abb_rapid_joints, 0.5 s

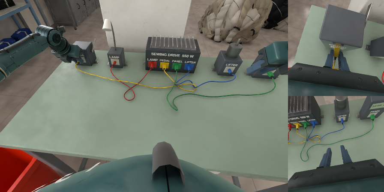R joints 79 68 -65 116 74 -81 38, 496 -297 1006, 50 7 -86, 14 -99 0, 30. L joints 69 48 -66 62 67 -59 13, 665 410 867, 52 0 -85, 0 -100 0, 16. Torso joints 347. Base. Head 7 48. Camera 108 10 1273, 66 8 -74, 12 -99 0
T_ROB_R: MoveAbsJ [79.5,68.5,-65.3,116.1,74.1,-81.1,38.0], vmax, fine, tool0;
T_ROB_R: g_MoveTo 29.8;
T_ROB_L: MoveAbsJ [68.5,48.2,-65.7,62.3,67.1,-59.5,13.0], vmax, fine, tool0;
T_ROB_L: g_MoveTo 15.8;
Set_torso [347.4];
Set_base [0.0,0.0,0.0];
Set_head [7.0,48.1];

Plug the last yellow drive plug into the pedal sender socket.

T_ROB_R: MoveAbsJ [79.5,68.6,-65.3,116.2,74.2,-81.1,38.0], vmax, fine, tool0;
T_ROB_L: MoveAbsJ [68.9,48.9,-65.6,63.9,67.0,-60.6,13.7], vmax, fine, tool0;
T_ROB_L: g_MoveTo 29.8;
Set_base [-0.2,0.0,0.0];
